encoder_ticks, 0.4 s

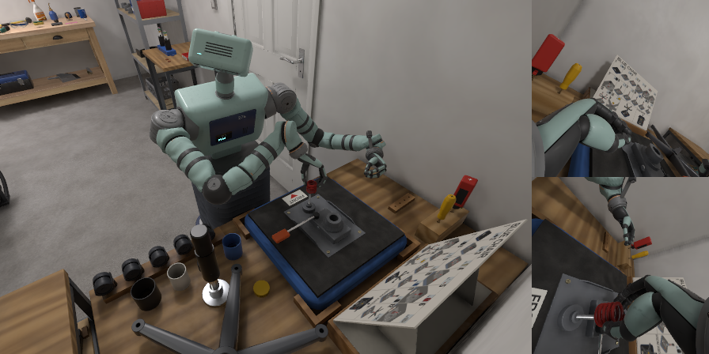R joints 89 10 -58 103 73 -118 73, 463 149 196, 28 -20 -94, 58 81 0, 30, tips 13 17 104, 18 59 105, 3 59 105. L joints 14 36 30 98 130 -74 43, 515 361 187, 16 -98 -8, -99 -16 1, 0, tips 12 -35 104, 18 -42 105, 4 -41 105. Torso joints 120. Base. Camera 1040 -335 839, -68 36 -64, 49 87 -3
3065,2162,1392,3224,2878,708,2879,30,13,17,104,18,59,105,3,59,105,2209,2457,2391,3165,3522,1201,2538,0,12,-35,104,18,-42,105,4,-41,105,120,0,0,2048

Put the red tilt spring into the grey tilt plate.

3029,2169,1366,3225,2832,744,2859,15,13,28,102,18,51,103,3,56,104,2209,2457,2391,3165,3522,1201,2538,0,13,-37,103,18,-40,104,3,-40,105,120,0,0,2048
